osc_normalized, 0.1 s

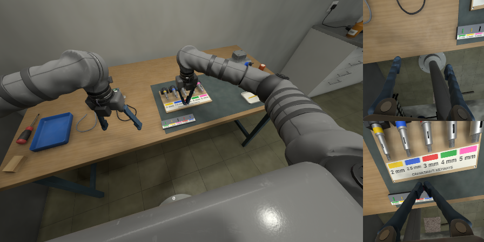R 591 -176 74, 1 0 -100, 5 -100 0, 3. L 440 135 161, 0 0 -100, -25 -97 0, 124. Camera 91 -19 596, 58 -15 -80, -26 -97 0

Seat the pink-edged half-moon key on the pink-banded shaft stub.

[0.090, -0.091, 0.017, -0.005, -0.011, 0.003, 1.00, 0.000, 0.000, 0.000, 0.000, 0.000, 0.000, -1.00]
